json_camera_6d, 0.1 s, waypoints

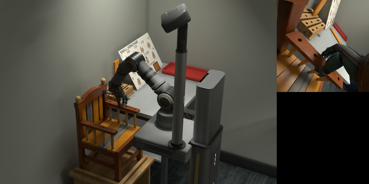R -102 85 2811, 0 88 48, 49 -41 76, 32, tips 13 16 104, 18 60 105, 3 60 105. Base. Camera 1782, 0 -88 -47
{"arm": {"position": [-0.102, 0.085, 2.811], "rotation": [-0.869, -0.235, 0.435, 0.495, -0.413, 0.765], "gripper": 0.032, "thumb": [0.013, 0.016, 0.104], "index": [0.018, 0.060, 0.105], "middle": [0.003, 0.060, 0.105]}, "base": [0.000, 0.000, 0.000]}

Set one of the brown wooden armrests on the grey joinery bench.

{"arm": {"position": [-0.102, 0.064, 2.800], "rotation": [-0.874, -0.232, 0.427, 0.486, -0.417, 0.768], "gripper": 0.017, "thumb": [0.013, 0.029, 0.102], "index": [0.018, 0.053, 0.104], "middle": [0.004, 0.056, 0.104]}, "base": [0.000, 0.000, 0.001]}
